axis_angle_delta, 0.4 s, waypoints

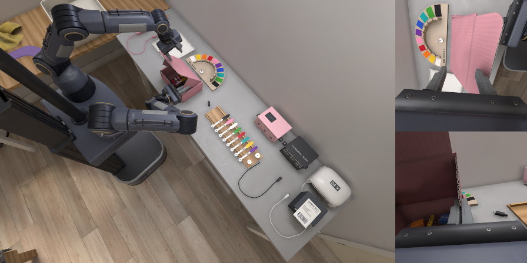R 504 -216 110, 98 -18 -7, -18 -98 -6, 3. L 531 -111 268, 22 -3 -97, -97 11 -22, 58. Base. Camera 110 -699 1063, 24 24 -94, 71 -70 0

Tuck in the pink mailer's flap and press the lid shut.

right position: 0.0 0.0 0.0; rotation: 0.24 0.57 -0.79 0.2; gripper: 0.3
left position: -2.9 0.5 -3.7
base: 0.0 0.0 0.0
